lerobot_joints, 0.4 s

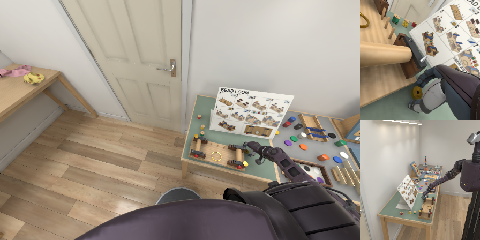R joints -14 51 -7 65 97 -27 -55, 332 -468 13, 0 0 -100, 99 14 0, 38, tips 13 14 105, 20 65 106, 5 65 106, -8 34 56, -18 32 50. Torso joints 836. Base. Head -8 55. Camera 121 -14 746, 57 -8 -82, -14 -99 0
{"j1.pos": -14.4, "j2.pos": 51.3, "j3.pos": -6.6, "j4.pos": 65.0, "j5.pos": 96.9, "j6.pos": -26.7, "j7.pos": -55.2, "grip.pos": 47, "thumb_x.pos": 12.6, "thumb_y.pos": 13.9, "thumb_z.pos": 104.9, "index_x.pos": 20.1, "index_y.pos": 64.8, "index_z.pos": 105.5, "middle_x.pos": 5.3, "middle_y.pos": 64.7, "middle_z.pos": 105.5, "ring_x.pos": -8.2, "ring_y.pos": 33.6, "ring_z.pos": 55.7, "little_x.pos": -17.7, "little_y.pos": 32.3, "little_z.pos": 50.2, "t1.pos": 835.7, "forward.pos": 0.0, "left.pos": 0.0, "turn_left.pos": 0.0, "pan.pos": -8.1, "tilt.pos": 55.0}

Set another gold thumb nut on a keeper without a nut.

{"j1.pos": -14.4, "j2.pos": 51.3, "j3.pos": -6.6, "j4.pos": 65.0, "j5.pos": 96.9, "j6.pos": -26.7, "j7.pos": -55.2, "grip.pos": 24, "thumb_x.pos": 12.7, "thumb_y.pos": 24.5, "thumb_z.pos": 104.9, "index_x.pos": 20.1, "index_y.pos": 55.2, "index_z.pos": 105.5, "middle_x.pos": 5.3, "middle_y.pos": 54.5, "middle_z.pos": 105.6, "ring_x.pos": -8.2, "ring_y.pos": 33.5, "ring_z.pos": 55.6, "little_x.pos": -17.5, "little_y.pos": 32.3, "little_z.pos": 50.3, "t1.pos": 835.7, "forward.pos": 0.0, "left.pos": -0.1, "turn_left.pos": 0.0, "pan.pos": -8.2, "tilt.pos": 54.9}
